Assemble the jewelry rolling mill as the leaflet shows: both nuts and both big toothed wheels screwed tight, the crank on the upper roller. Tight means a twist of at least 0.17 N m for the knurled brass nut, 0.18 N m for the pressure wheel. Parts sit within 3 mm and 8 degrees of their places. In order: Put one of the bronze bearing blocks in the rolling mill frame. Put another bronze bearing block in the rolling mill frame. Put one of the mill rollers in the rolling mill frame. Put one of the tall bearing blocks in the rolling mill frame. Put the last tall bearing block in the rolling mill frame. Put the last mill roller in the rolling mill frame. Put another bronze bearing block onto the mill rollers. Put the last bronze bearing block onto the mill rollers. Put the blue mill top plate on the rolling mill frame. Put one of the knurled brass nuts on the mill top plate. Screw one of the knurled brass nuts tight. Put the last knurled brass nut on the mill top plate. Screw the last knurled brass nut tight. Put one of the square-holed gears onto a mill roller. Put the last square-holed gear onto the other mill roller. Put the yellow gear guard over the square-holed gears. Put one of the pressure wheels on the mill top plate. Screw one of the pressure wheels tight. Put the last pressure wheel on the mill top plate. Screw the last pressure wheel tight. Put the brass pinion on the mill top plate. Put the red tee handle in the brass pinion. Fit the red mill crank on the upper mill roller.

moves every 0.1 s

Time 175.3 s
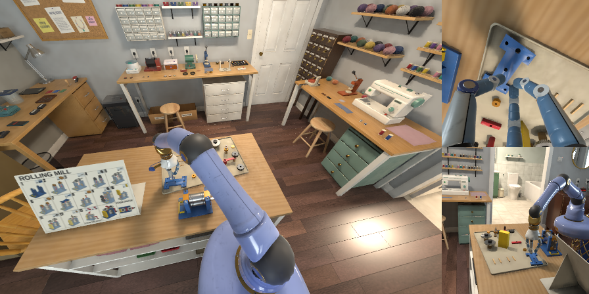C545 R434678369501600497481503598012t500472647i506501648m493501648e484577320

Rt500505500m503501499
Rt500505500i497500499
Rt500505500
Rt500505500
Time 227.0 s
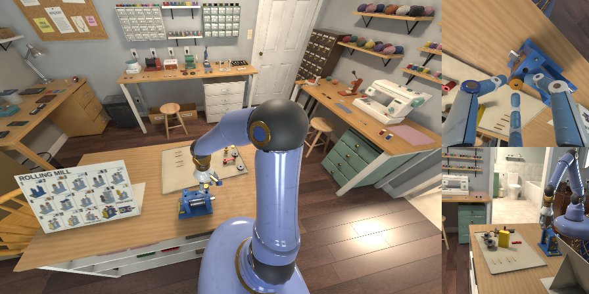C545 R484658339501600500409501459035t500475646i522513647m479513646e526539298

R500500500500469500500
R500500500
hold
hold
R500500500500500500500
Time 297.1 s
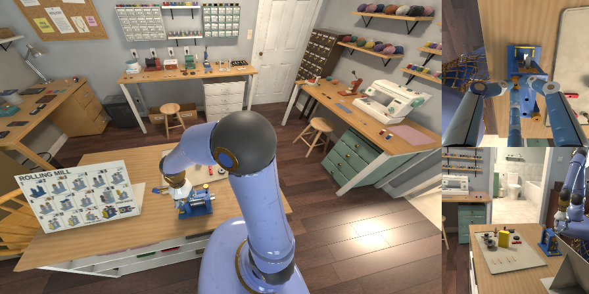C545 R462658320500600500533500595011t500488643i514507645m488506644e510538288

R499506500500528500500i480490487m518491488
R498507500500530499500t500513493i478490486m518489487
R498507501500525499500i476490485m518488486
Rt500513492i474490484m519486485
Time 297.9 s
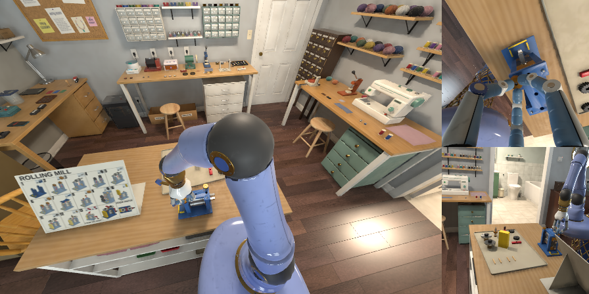C545 R462658320500600500568499574012t500489643i517503645m491510644e509538287

R498507501500514500500
R498507502500515500500
R498507502500509500500
hold
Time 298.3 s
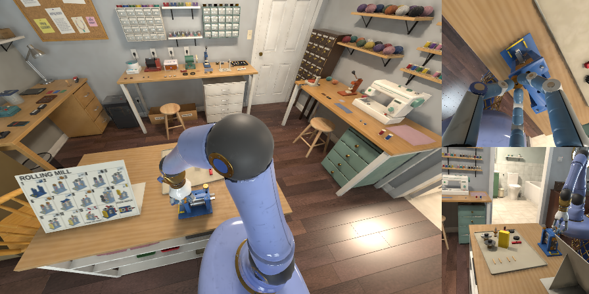C545 R462658320500600500578500563013t500489643i518502645m492511644e508538286

hold
R497507502500510499500
R497507502500517499500
R498507502499513500500
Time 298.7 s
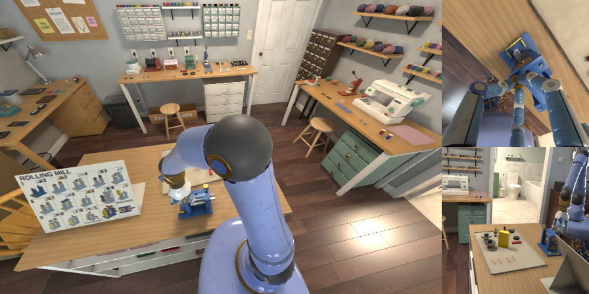C545 R462658320501600501585499553013t500489643i519501645m493513643e508538286

hold
R498507503500502500500
hold
hold
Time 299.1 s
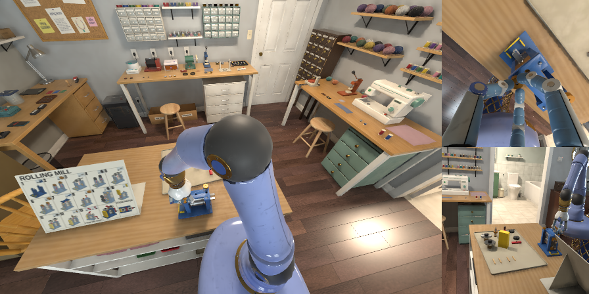C545 R462658320500600500587500549014t500489643i519501645m494513643e508538286

Ri472492483m518483485
Rt500508495i478495488m512486490
Rt500496501i492503497m498495499
Rt500487504i503509502m487501503
Rt500485504i505511502m485502503
Rt500483506i507512504m483501504
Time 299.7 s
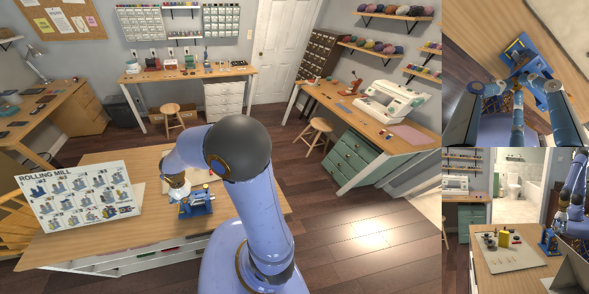C545 R462658320500600500587500549019t500487642i519506645m486513645e508538286

Rt500481506i504509502m488500502
Rt500490503i501503501m496499501
R501499499500497500500t500501500i500501500m501499500
R501498500500479500500
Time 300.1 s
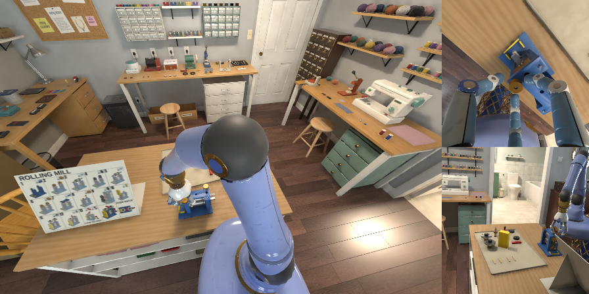C545 R462659320500600500586500550040t500470648i523513647m476513647e507538286

R500496500500460500500t500505499
R501497500500451500500
R502499500500452500500
R501500500500470500500
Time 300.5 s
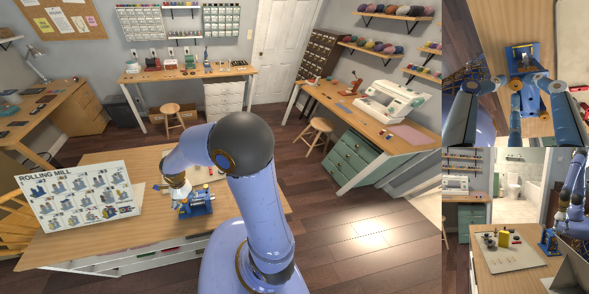C545 R462658320501600500538500593035t500475647i522513647m477513647e510538288

hold
hold
hold
R500500500500500500500t500506500i495497500m505497500
Rt500511500i490494500m510495500
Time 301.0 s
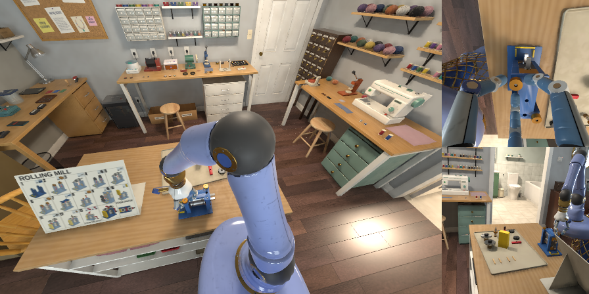C545 R462658320501600500529500596034t500476647i522513647m478512647e510538288

Rt500512500i490494500m511494500
Rt500503499i496497498m504498498
Rt500509494i488493492m511494493
Rt500517489i478487484m520488485
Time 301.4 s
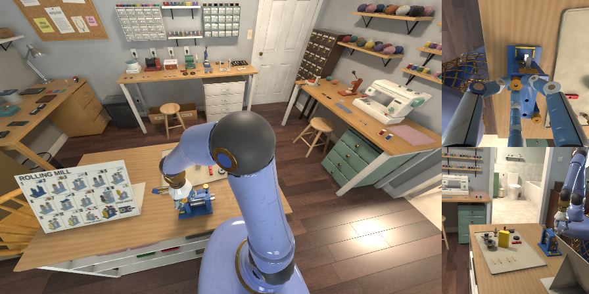C545 R462658320501600500529500596020t500482647i516509647m485508646e510538288

Rt500516492i480488488m518490489
Rt500514493i481489489m516491491
R500503500500507500500t500510495i485492491
R500506500500519500500t500509495i484491490m515493490
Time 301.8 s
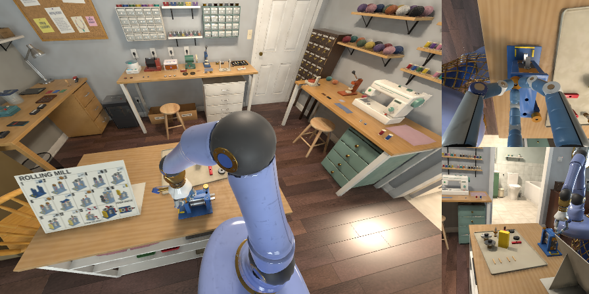C545 R462658320500600500533500594011t500488643i514507644m488506644e510538288

R499506500500527500500i482491490m516492490
R498507501499531499500t500510495i480491489m515491490
R498507501499525499500t500511494i478491488m516489489
R498507501500512500500t500511494i477492487m516487488
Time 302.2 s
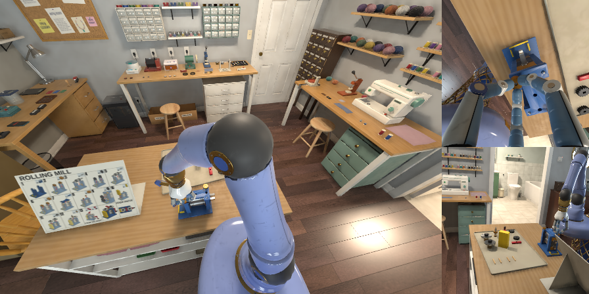C545 R462658320501600500566500575012t500489643i517503645m490510644e508538287

Rt500512494i476492486m517486487
Rt500513493i475492485m518485486
Ri474491484m519485485
R498507501500506500500t500514492i473491483m520484484
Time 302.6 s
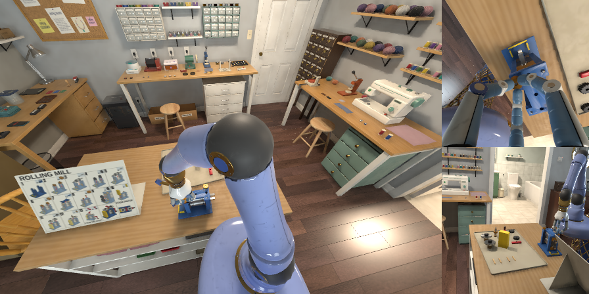C545 R462658320500600500567500574012t500489643i517503645m491510644e509538286

R498507501500514500500
R498507501500515499500
R498507502500509499500
hold
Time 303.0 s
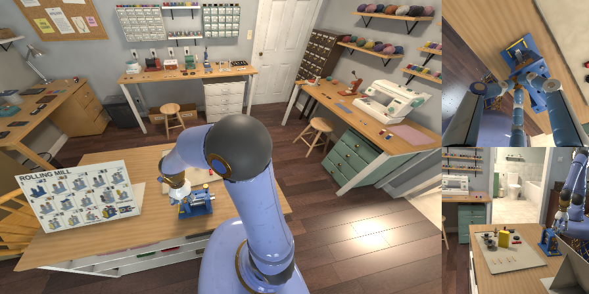C545 R462658320501600500578499562013t500489643i518502644m492512644e508538286

hold
Ri472491483m518483485
Rt500507496i479495489m512487491
Rt500495501i493503498m498495499
Rt500486504i504509502m487501503
Rt500484504i506511502m486504503
Rt500482506i508513504m485504504
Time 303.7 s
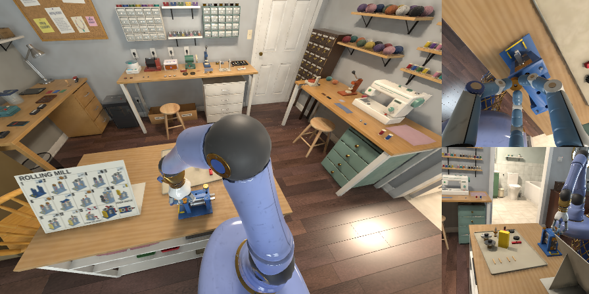C545 R462658320501600500579499562024t500480645i519507645m484512645e508538286

Ri505508502m489502502
Rt500499501i501502501m497499501
Rm501498500
Rt500503499
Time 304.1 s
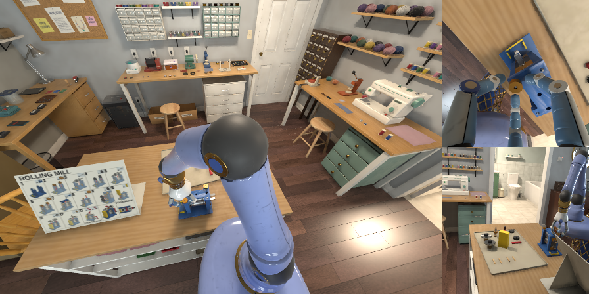C545 R462659320501600500579499562039t500472647i523514647m476514647e507539286

hold
hold
R501498500500481500500
R501496500500461500500
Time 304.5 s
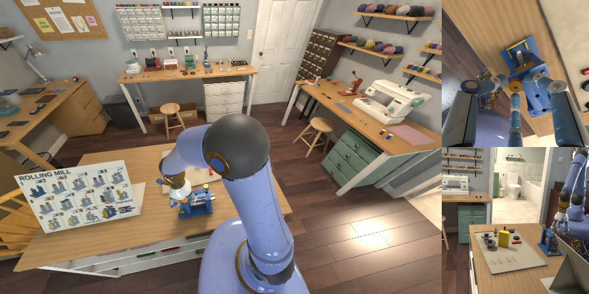C545 R462659320501600500572499570036t500474647i523513647m477513647e508538286

R501497500500454500500
R501500500500457500500
R500501500500473500500
R500500500
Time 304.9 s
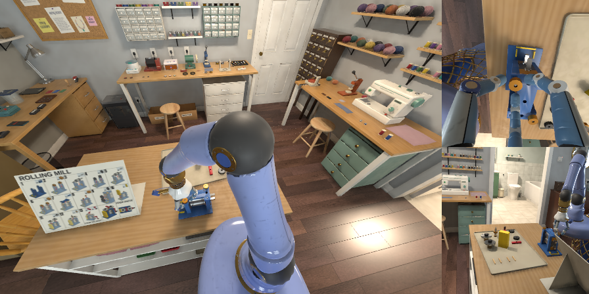C545 R462658320501600501522499598036t500474647i523513647m477513647e510538288

hold
R500500500499500500500
hold
R500500500500500500500
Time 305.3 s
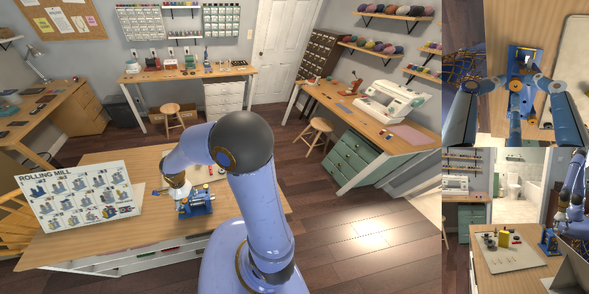C545 R462658320501600500521500598036t500474647i523513647m477513647e510538288

Rt500503500i496498500m503498500
Rt500508500i492495500m508496500
Rt500512500i488493500m511494500
Ri492495499m508496499
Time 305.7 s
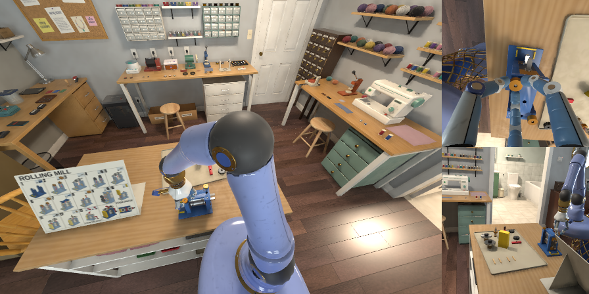C545 R462658320501600500521500598021t500482647i516509648m484509648e510538288

Rt500506497i491495495m508495495
Rt500513492i481489487m518490488
Rt500519488i474485481m524486482
Rt500515492i479488487m519489488
Rt500514493m519490489
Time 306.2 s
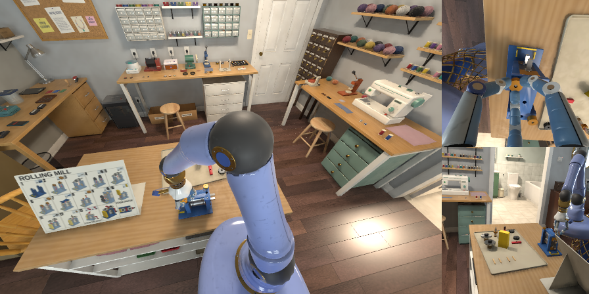C545 R462659320501600500521500598017t500483646i515509646m486508646e510538288

hold
R500499500500504500500m519491489
R500500500500522500500
R500502500500541500500
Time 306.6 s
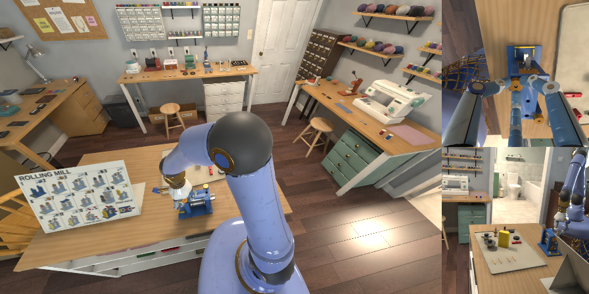C545 R462659320501600500534500594018t500483646i516507647m486509646e509538288

R499504500500551500500m517488489
R500504500500549500500t500515492i476492486m517485488
R500504500500531500500t500517491i473495485m518480486
R500503500500511500500t500519489i470497484m518476484
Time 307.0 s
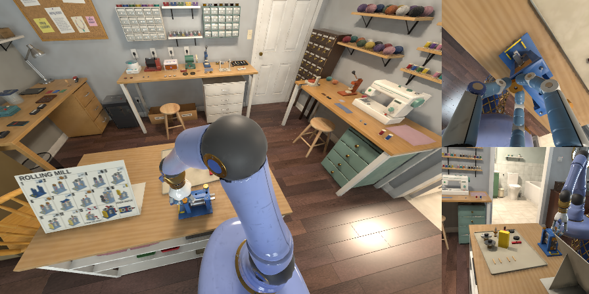C545 R462660320500600500583500556017t500484645i516500644m491515644e507539286

Rt500520488i469499483m518473483
Ri469500483m517472483
Rt500515492i475497487m516479487
Rt500505498i492499497m505493497
Rt500499500i501500500m499500500
Rt500499500i501501500m499500500
Rt500498500i501502500m498500500
Rt500498500i501502500m498500500
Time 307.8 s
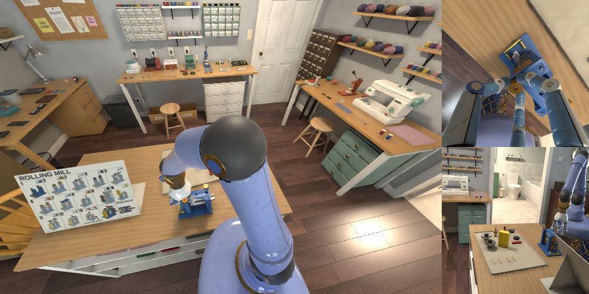C545 R462660320500600500584500554021t500482645i518500644m489517645e507539286

Rt500494500i505506501m494501500
Rt500493501i507509502m491501501
Rt500495501i507513503m490498502
Ri506514503m493497502
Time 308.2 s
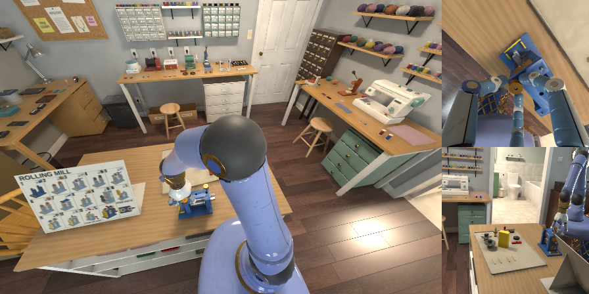C545 R462660320500600500584500554032t500475646i521505644m482517646e507539286

R501501500i506512503m496497501
Rt500499500i504511502
Ri501506501m499499500
Ri499505501
hold
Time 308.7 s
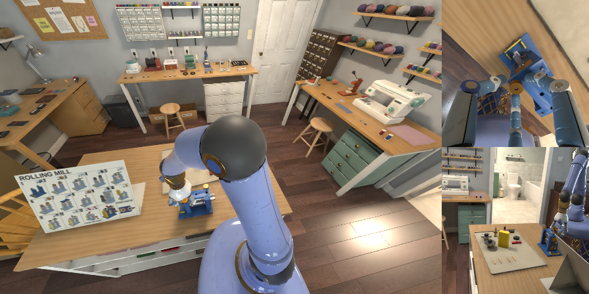C545 R462660320500600500584500555037t500474646i525513646m478513647e507539286

R501498501t500498500i500506501m498500500
R501488501i500507501
R503478504500499500500
R514474518500495503500i499501500
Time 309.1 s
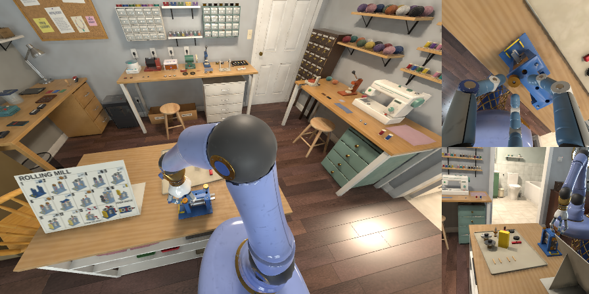C545 R463654322500600500583500556042t500472646i525519647m476513647e510537284

R526477534500490506500i499496499
R535487544500485508500
R538497548500482510500
R538504550502479512500i500498500
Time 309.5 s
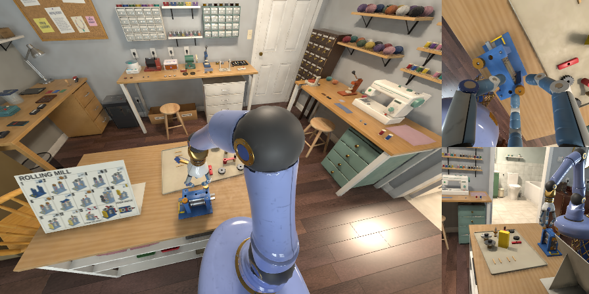C545 R477649341486599498567511573040t500472646i524515647m476514647e519536287

R538508549504476514500
R539512549505475515500
R538515548506475515500
R537518548508475515500
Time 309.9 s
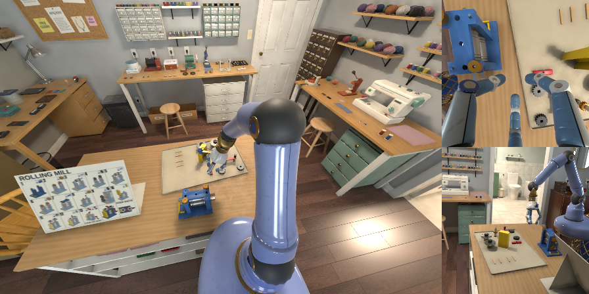C545 R491654359468595495537517591040t500472646i524514647m476514647e528541303

R536521548509476515500e539529547
R534526546510479514500
R532530544510481514500
R526536540510484512500
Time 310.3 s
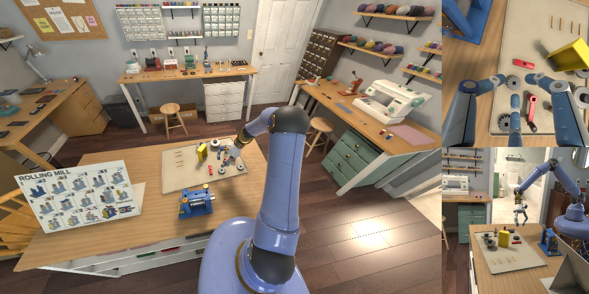C545 R506666381448585493499508600040t500472646i524514647m476514647e544556323

R520540534509487509500
R510538522506492506500
R502530510503497503500
R499517503
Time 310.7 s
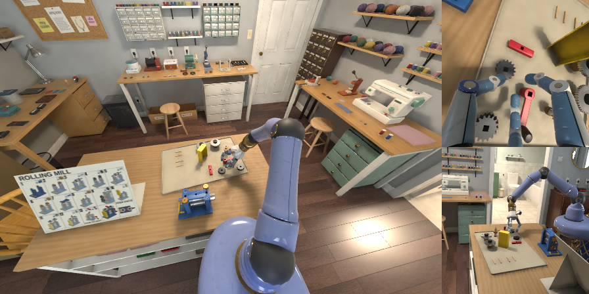C545 R510680389442581493489501599040t500472646i524514647m476514647e553573335

hold
hold
hold
hold
hold
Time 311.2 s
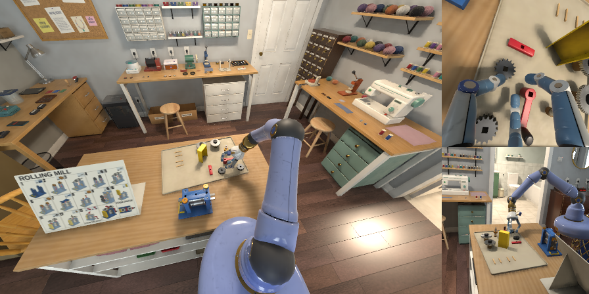C545 R510681390442581493489500599040t500472646i524514647m476514647e553574335

R499500499
hold
R499499500500499500500
hold
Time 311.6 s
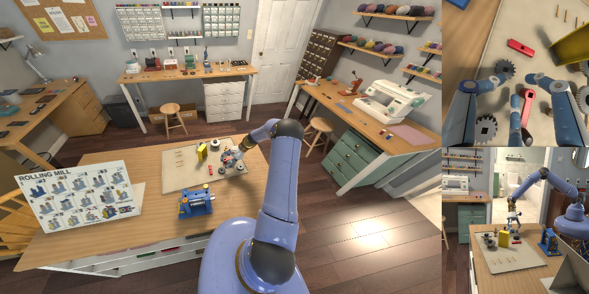C545 R510681390442581493488500599040t500472646i524514647m476514647e553574335

hold
Rt500487500i492496500m508496500
Rt500479502i494497501m506497501
Rt500479502i494497501m506497501
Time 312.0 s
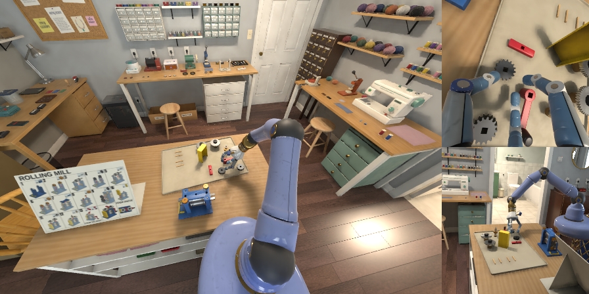C545 R510681390442581493488500599040t500462647i520511647m480511647e553574335

Rt500479500i492496500m508496500
Ri493496499m507496499
hold
hold
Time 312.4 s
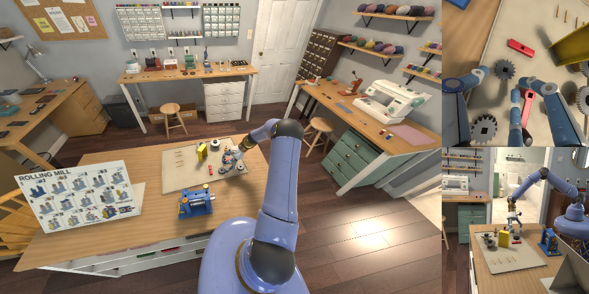C545 R510681390442581493488500599042t500441647i512507647m488507647e553574335

hold
hold
R496507499500501500500
R491514498
R488517498
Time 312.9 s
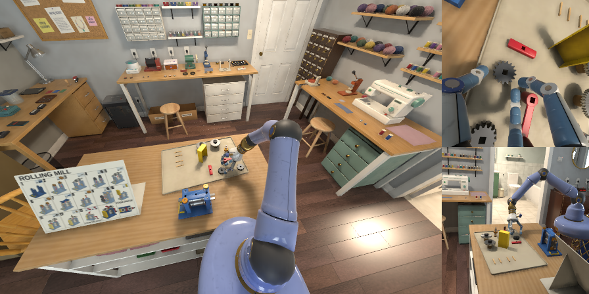C545 R507685389442581493489500599042t500441647i512507647m488507647e552576336

R488517498
R491514498
R493509497
R496505498
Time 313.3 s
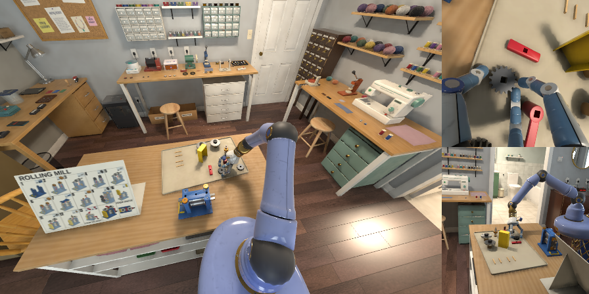C545 R504690388442581493489500599040t500441647i512507647m490506645e551579338

Rm497501502
Rm493501504
R500501499m490502505
Rt500505500i497498500m499500502
Rt500507500i496497500m502498501
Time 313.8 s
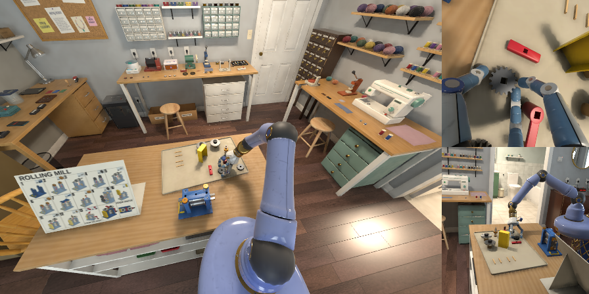C545 R503690388442581494489500599039t500441647i512507647m492506646e551579339

Ri496497500
Rt500505500i495497500m502497501
Rt500505500i495497500m498500501
Ri495498500
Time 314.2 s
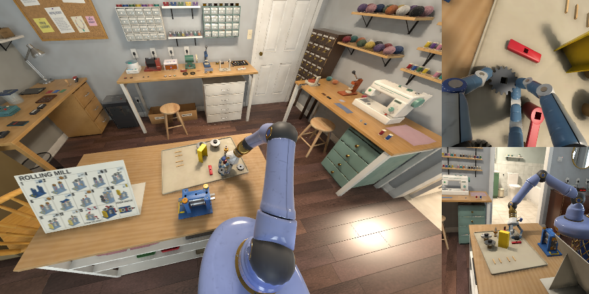C545 R503690388442581494489500599028t500449647i508504648m495504646e551579339

Rt500500499i497499499m500499500
Rt500509498i487493491m511493493
Rt500519497i477487482m521487485
Rt500527495i470484474m527484477
Rt500523496i474486479m524486481
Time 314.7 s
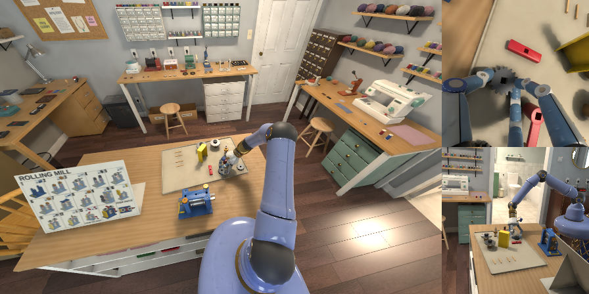C545 R503691388442581493489500599024t500452646i506502647m496503645e551579339

Rt500517497i478489484m518489486
hold
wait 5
R500488500
R500476500
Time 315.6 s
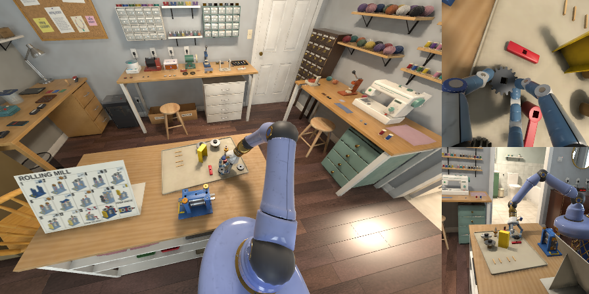C546 R503687388442581493489500599024t500452646i506502647m496503645e551578338

R499470499t500518497i477488483m520488485
R499472500
R500482500t500521496i475487480m522487482
Rt500524495i472485477m524486479
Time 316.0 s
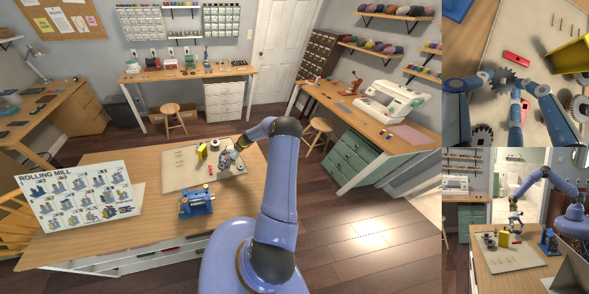C545 R503678388442581494489500599024t500452646i506502647m496503645e550571334

Rt500525495i471485476m525485478
Ri471485475
R499498499
R493490495500500499500
R485481489500500497500
